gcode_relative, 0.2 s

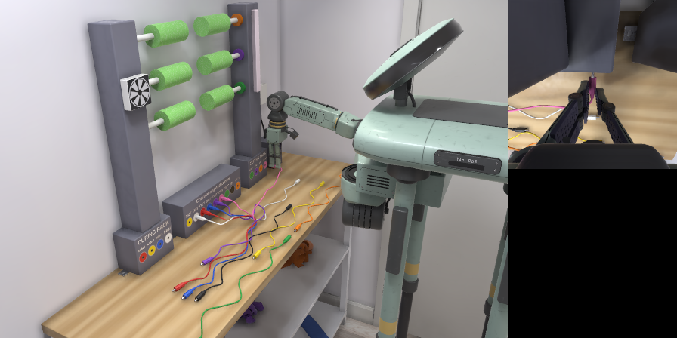R 679 -354 68, 2 4 -100, 2 -100 -4, 11. Base. Camera -66 1091 753, 46 -79 -40, -87 -49 -3

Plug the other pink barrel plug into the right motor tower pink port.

G91 G1 X1.9 Y-0.3 Z-1.7 A0.0 B0.0 C0.0 S0.0
